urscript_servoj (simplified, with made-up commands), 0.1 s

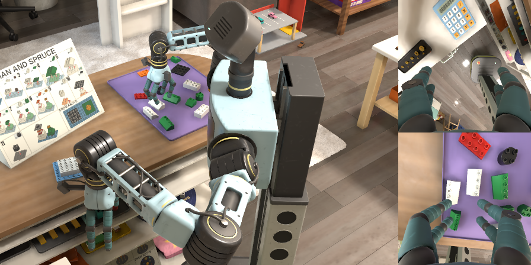R joints 97 113 -107 121 -98 82 -36, 292 -476 85, -1 1 -100, -69 -72 0, 44, tips 19 -30 131, 19 30 131, -19 30 131, -19 -30 131. L joints 151 77 -130 120 111 -102 131, 369 323 287, 0 0 -100, 0 -100 0, 112, tips 19 66 131, 19 -66 131, -19 -66 131, -19 66 131. Torso joints 643. Base. Camera 178 1147 1231, -2 -78 -63, -100 0 3
right: servoj([1.6847, 1.9646, -1.8736, 2.1174, -1.7061, 1.4291, -0.6365])
right: rq_move(155)
right: set_thumb([0.019, -0.030, 0.131])
right: set_index([0.019, 0.030, 0.131])
right: set_middle([-0.019, 0.030, 0.131])
right: set_ring([-0.019, -0.030, 0.131])
left: servoj([2.6373, 1.3377, -2.2622, 2.0957, 1.9380, -1.7717, 2.2853])
left: rq_move(0)
left: set_thumb([0.019, 0.066, 0.131])
left: set_index([0.019, -0.066, 0.131])
left: set_middle([-0.019, -0.066, 0.131])
left: set_ring([-0.019, 0.066, 0.131])
set_torso([0.643])
set_base([0.000, 0.000, 0.0000])

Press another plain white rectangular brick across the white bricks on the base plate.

right: servoj([1.6661, 2.1305, -1.8308, 1.9873, -1.6899, 1.4325, -1.0468])
right: rq_move(152)
right: set_thumb([0.019, -0.031, 0.131])
right: set_index([0.019, 0.031, 0.132])
right: set_middle([-0.019, 0.032, 0.132])
right: set_ring([-0.019, -0.031, 0.132])
left: servoj([2.6370, 1.3350, -2.2619, 2.0940, 1.9383, -1.7713, 2.2851])
set_base([0.000, 0.000, 0.0002])
